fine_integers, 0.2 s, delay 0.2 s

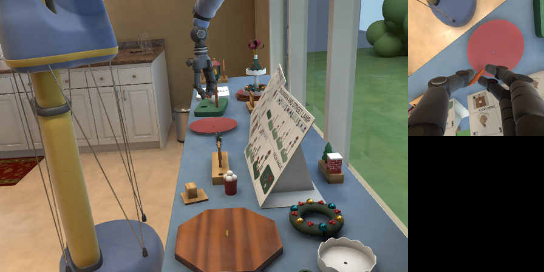R 498 -286 188, -1 -8 -100, 92 39 -5, 13, tips 0 -14 177, 15 29 178, -15 15 178. Base. Camera -253 -1685 570, 43 83 -35, 87 -48 -8
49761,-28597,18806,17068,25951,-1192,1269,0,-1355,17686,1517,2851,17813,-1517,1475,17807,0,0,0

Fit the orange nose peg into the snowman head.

53101,-18937,17702,13020,28122,-1015,0,0,-1090,17579,1517,2814,17805,-1517,1004,17634,1,-2,-2
